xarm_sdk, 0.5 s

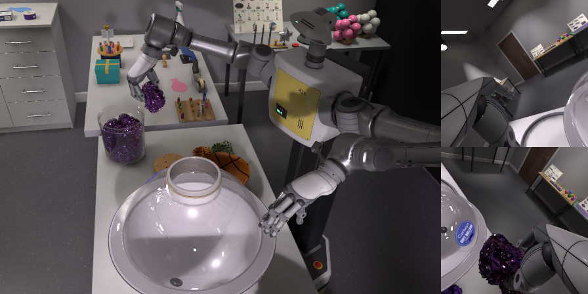R 608 -210 511, -22 3 -98, 98 -4 -22, 16, tips 15 27 135, 25 61 137, 6 59 135, -11 54 132. L 597 434 507, 38 0 -93, -93 0 -38, 104, tips 9 10 133, 25 -112 135, 6 -113 135, -11 -113 131. Base. Camera 1103 822 1204, -49 -62 -62, -81 59 5
right.set_servo_cartesian([608.1, -210.2, 510.5, -167.5, -1.1, 87.4])
right.set_gripper_position(135)
right.move_thumb(14.6, 27.3, 135.4)
right.move_index(25.0, 60.8, 136.8)
right.move_middle(6.0, 59.1, 135.4)
right.move_ring(-11.2, 54.3, 131.9)
left.set_servo_cartesian([596.5, 434.3, 506.8, -157.9, 0.1, -90.0])
left.set_gripper_position(850)
left.move_thumb(8.8, 9.9, 133.1)
left.move_index(24.9, -112.4, 134.9)
left.move_middle(6.5, -112.6, 135.3)
left.move_ring(-11.4, -113.2, 131.3)
base.move(0.0, 0.0, 0.0)

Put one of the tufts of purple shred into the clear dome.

right.set_servo_cartesian([618.9, -88.5, 541.9, -167.7, 0.3, 104.9])
right.set_gripper_position(12)
right.move_thumb(15.9, 35.6, 134.0)
right.move_index(24.6, 57.3, 135.8)
right.move_middle(6.0, 57.6, 134.8)
right.move_ring(-11.1, 53.1, 131.4)
left.set_servo_cartesian([596.4, 434.6, 506.4, -157.9, 0.1, -90.0])
base.move(0.1, 0.0, 0.0)
